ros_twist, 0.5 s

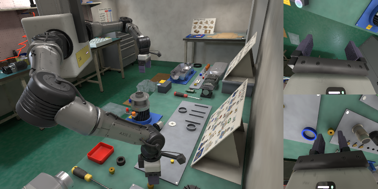R 417 -480 67, 0 0 -100, 1 -100 0, 39. L 400 250 231, 0 0 -100, -38 -92 0, 94. Base. Camera 430 -943 637, -5 89 -45, 100 2 -8

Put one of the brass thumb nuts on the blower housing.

right_twist: {linear: {x: 0.001, y: 0.004, z: -0.060}, angular: {x: 0.00, y: 0.00, z: 0.00}}
right_gripper: {position: 0.039}
left_twist: {linear: {x: 0.000, y: 0.000, z: 0.000}, angular: {x: 0.00, y: 0.00, z: 0.00}}
left_gripper: {position: 0.094}
cmd_vel: {linear: {x: 0.000, y: 0.000}, angular: {z: 0.000}}
